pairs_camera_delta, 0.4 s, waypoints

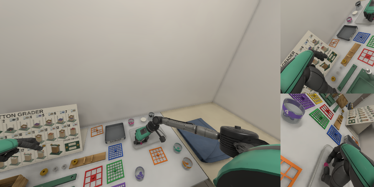R 3 340 640, -6 81 59, -96 12 -26, 2, tips 17 34 106, 18 58 107, 6 44 69, -10 40 61, -21 39 56. L -403 238 311, -2 87 49, -11 49 -87, 96, tips 15 12 123, 24 -105 124, 6 -106 125, -10 -40 66, -22 -39 60. Base. Camera 616, 2 -87 -48

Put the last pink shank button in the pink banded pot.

R: position x=+0 y=-17 z=-10 grip=-2 thumb thumb_x=+0 thumb_y=+2 thumb_z=-1 index index_x=+0 index_y=-3 index_z=-1 middle middle_x=+0 middle_y=+0 middle_z=-2 ring ring_x=+0 ring_y=+1 ring_z=-1 little little_x=+0 little_y=+0 little_z=-1 | L: position x=+0 y=+0 z=+0 thumb thumb_x=+0 thumb_y=+0 thumb_z=+0 index index_x=-1 index_y=+0 index_z=+0 ring ring_x=+0 ring_y=+0 ring_z=+0 little little_x=+1 little_y=+0 little_z=+0 | base forward=+0 left=+0 turn_left=+0.0
